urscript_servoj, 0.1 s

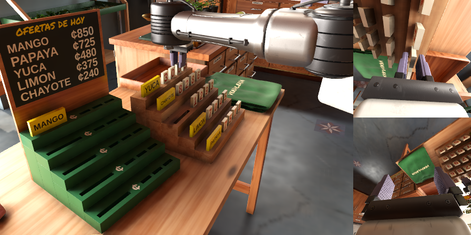R joints 122 63 -96 129 -65 98 -113, 359 -269 428, 0 0 -100, 0 100 0, 94. L joints 86 14 -95 61 90 -83 -19, 651 76 205, 0 -1 -100, 92 40 0, 22. Torso joints 465. Camera -179 747 573, 68 -54 -49, -62 -78 1
servoj([2.1275, 1.1003, -1.6835, 2.2596, -1.1310, 1.7070, -1.9666]) # right
rq_move(0) # right
servoj([1.5046, 0.2445, -1.6522, 1.0718, 1.5627, -1.4489, -0.3334]) # left
rq_move(196) # left
set_torso([0.465])

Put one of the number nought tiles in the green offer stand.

servoj([1.5017, 0.2425, -1.6523, 1.0669, 1.5600, -1.4456, -0.3359]) # left
rq_move(255) # left
